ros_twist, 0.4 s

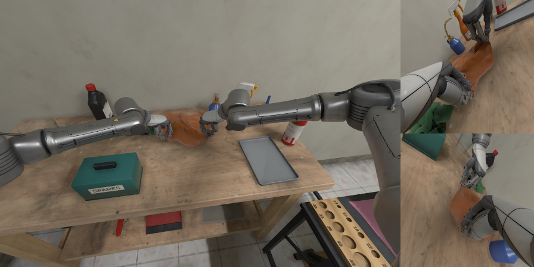R 685 -131 227, 15 -9 -98, 50 87 0, 0, tips 18 45 133, 25 58 135, 7 58 134, -11 47 60. L 710 78 205, 2 -2 -100, -62 78 -3, 0, tips 18 -48 131, 25 -61 135, 7 -58 132, -11 -47 60. Base. Head -8 42. Camera 140 -12 734, 73 -10 -67, -14 -99 0

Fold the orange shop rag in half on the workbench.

right_twist: {linear: {x: 0.000, y: 0.000, z: 0.000}, angular: {x: 0.00, y: 0.00, z: 0.00}}
right_gripper: {position: 0.000}
right_thumb: {thumb_x: 0.000, thumb_y: 0.000, thumb_z: 0.000}
right_index: {index_x: 0.000, index_y: 0.000, index_z: 0.000}
right_middle: {middle_x: 0.000, middle_y: 0.000, middle_z: 0.000}
right_ring: {ring_x: 0.000, ring_y: 0.000, ring_z: 0.000}
left_twist: {linear: {x: -0.011, y: 0.004, z: 0.045}, angular: {x: 0.00, y: 0.00, z: 0.00}}
left_gripper: {position: 0.000}
left_thumb: {thumb_x: 0.000, thumb_y: 0.000, thumb_z: 0.000}
left_index: {index_x: 0.000, index_y: 0.000, index_z: 0.000}
left_middle: {middle_x: 0.000, middle_y: 0.000, middle_z: 0.000}
left_ring: {ring_x: 0.000, ring_y: 0.000, ring_z: 0.000}
cmd_vel: {linear: {x: 0.000, y: 0.000}, angular: {z: 0.000}}
head: {pan: 0.00, tilt: 0.00}
